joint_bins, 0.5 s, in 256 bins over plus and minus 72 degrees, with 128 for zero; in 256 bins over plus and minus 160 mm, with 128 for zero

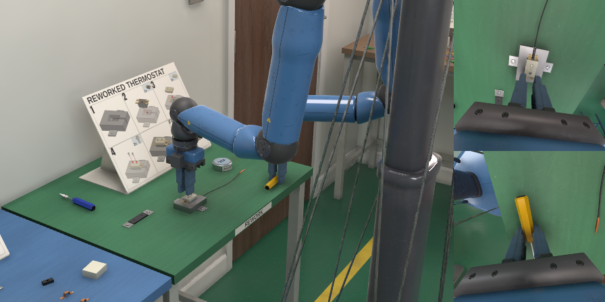R joints -18 -17 102 0 -85 104, 312 -140 12, 0 0 -100, 100 6 0, 19. L joints -12 2 93 0 -95 102, 438 140 61, 0 0 -100, -100 0 0, 15. Torso joints 841. Base. Camera -571 1480 916, 50 -76 -41, -84 -55 1

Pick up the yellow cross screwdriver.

127 129 138 130 117 129 1 143 128 135 148 123 71 108 128 128 128 128
